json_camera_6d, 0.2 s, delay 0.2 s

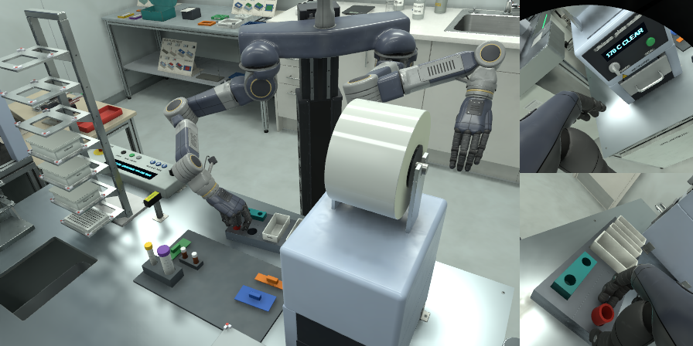R -72 156 1284, 10 81 58, 95 10 -31, 35, tips 15 20 125, 24 70 126, 6 70 125, -10 41 63, -22 40 57. L 499 -51 1048, 8 82 57, 47 -53 70, 96, tips 15 12 123, 21 -106 124, 4 -106 125, -13 -107 122, -28 -104 102. Base. Camera 898, -8 -82 -57
{"right": {"position": [-0.072, 0.156, 1.284], "rotation": [0.306, -0.577, 0.757, 0.946, 0.098, -0.308], "gripper": 0.035, "thumb": [0.015, 0.020, 0.125], "index": [0.024, 0.070, 0.126], "middle": [0.006, 0.070, 0.125], "ring": [-0.010, 0.041, 0.063], "little": [-0.022, 0.040, 0.057]}, "left": {"position": [0.499, -0.051, 1.048], "rotation": [-0.877, -0.211, 0.432, 0.473, -0.535, 0.700], "gripper": 0.096, "thumb": [0.015, 0.012, 0.123], "index": [0.021, -0.106, 0.124], "middle": [0.004, -0.106, 0.125], "ring": [-0.013, -0.107, 0.122], "little": [-0.028, -0.104, 0.102]}, "base": [0.000, 0.000, 0.000]}

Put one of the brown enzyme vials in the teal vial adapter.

{"right": {"position": [-0.073, 0.140, 1.273], "rotation": [0.307, -0.577, 0.757, 0.946, 0.097, -0.309], "gripper": 0.033, "thumb": [0.015, 0.023, 0.125], "index": [0.023, 0.071, 0.126], "middle": [0.006, 0.071, 0.125], "ring": [-0.010, 0.040, 0.065], "little": [-0.022, 0.040, 0.058]}, "left": {"position": [0.499, -0.051, 1.048], "rotation": [-0.877, -0.212, 0.431, 0.473, -0.535, 0.700], "gripper": 0.096, "thumb": [0.015, 0.012, 0.123], "index": [0.021, -0.106, 0.124], "middle": [0.004, -0.106, 0.125], "ring": [-0.013, -0.107, 0.122], "little": [-0.028, -0.104, 0.102]}, "base": [0.000, 0.000, 0.000]}
